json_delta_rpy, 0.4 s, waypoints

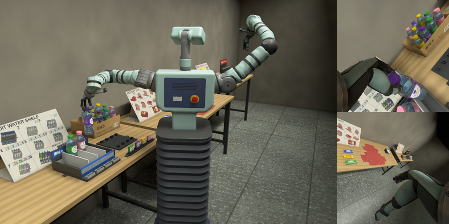R 381 -408 612, 0 0 -100, 100 0 0, 81, tips 13 -10 103, 18 89 104, 3 90 105. L -30 582 276, 0 1 -100, -54 -84 -1, 21, tips 12 -20 104, 18 -53 106, 3 -52 105. Base. Camera -1565 -8 759, 95 6 -30, 7 -100 0

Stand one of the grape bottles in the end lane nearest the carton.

{"right": {"position": {"x": -0.5, "y": -0.4, "z": 0.1}, "thumb": {"thumb_x": 0.0, "thumb_y": 0.1, "thumb_z": 0.0}}, "left": {"position": {"x": -33.5, "y": -6.2, "z": -24.8}, "rotation": {"roll": -0.2, "pitch": 0.3, "yaw": -11.5}, "grip": 0.07, "thumb": {"thumb_x": 0.8, "thumb_y": -7.3, "thumb_z": -1.1}, "index": {"index_x": -0.4, "index_y": 6.5, "index_z": -1.9}, "middle": {"middle_x": 0.2, "middle_y": 1.4, "middle_z": -0.5}}, "base": {"forward": 0.0, "left": 0.1, "turn_left": 0.0}}
